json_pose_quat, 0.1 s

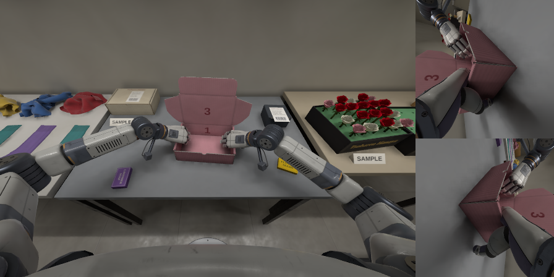R 543 -123 21, 55 -7 -83, 8 100 -3, 61, tips 17 8 125, 20 80 125, 5 87 126, -12 84 122, -28 88 109. L 571 124 20, 55 -5 -84, 10 99 1, 6, tips 17 -29 125, 24 -49 123, 7 -51 124, -12 -51 120, -26 -50 108. Base. Head 0 50. Camera 123 1 562, 65 0 -76, 0 -100 0
{"right": {"position": [0.543, -0.123, 0.021], "rotation": [0.288, 0.032, 0.957, -0.027], "gripper": 0.061, "thumb": [0.017, 0.008, 0.125], "index": [0.020, 0.080, 0.125], "middle": [0.005, 0.087, 0.126], "ring": [-0.012, 0.084, 0.122], "little": [-0.028, 0.088, 0.109]}, "left": {"position": [0.571, 0.124, 0.020], "rotation": [0.286, 0.050, 0.957, -0.011], "gripper": 0.006, "thumb": [0.017, -0.029, 0.125], "index": [0.024, -0.049, 0.123], "middle": [0.007, -0.051, 0.124], "ring": [-0.012, -0.051, 0.120], "little": [-0.026, -0.050, 0.108]}, "base": [0.000, 0.000, 0.000], "head": [0.001, 0.869]}

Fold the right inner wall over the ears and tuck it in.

{"right": {"position": [0.545, -0.124, 0.033], "rotation": [0.266, 0.021, 0.964, -0.018], "gripper": 0.085, "thumb": [0.016, -0.001, 0.124], "index": [0.021, 0.106, 0.123], "middle": [0.004, 0.095, 0.125], "ring": [-0.012, 0.095, 0.122], "little": [-0.027, 0.095, 0.107]}, "left": {"position": [0.570, 0.128, 0.000], "rotation": [0.315, 0.054, 0.948, -0.008], "gripper": 0.019, "thumb": [0.017, -0.021, 0.123], "index": [0.027, -0.064, 0.124], "middle": [0.007, -0.064, 0.125], "ring": [-0.012, -0.063, 0.121], "little": [-0.027, -0.062, 0.109]}, "base": [0.000, 0.000, -0.001], "head": [-0.002, 0.869]}
